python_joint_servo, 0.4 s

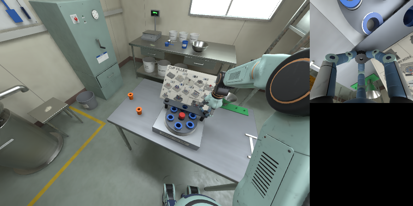R joints 11 21 100 3 50 -10, 473 -87 165, 0 1 -100, 100 -4 0, 26, tips 0 -22 146, 18 10 146, -18 10 146. Torso joints 260. Base. Camera 52 215 706, 66 5 -75, 7 -100 0
arm.servo_j([0.186, 0.374, 1.745, 0.052, 0.872, -0.176])
arm.gripper.move(0.026)
arm.move_thumb(0.000, -0.022, 0.146)
arm.move_index(0.018, 0.010, 0.146)
arm.move_middle(-0.018, 0.010, 0.146)
torso.move(0.260)
base.move(0.000, 0.000, 0.000)

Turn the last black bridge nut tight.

arm.servo_j([0.186, 0.370, 1.749, 0.054, 0.868, 0.727])
arm.gripper.move(0.011)
arm.move_thumb(0.000, -0.013, 0.142)
arm.move_index(0.008, 0.005, 0.141)
arm.move_middle(-0.008, 0.003, 0.141)
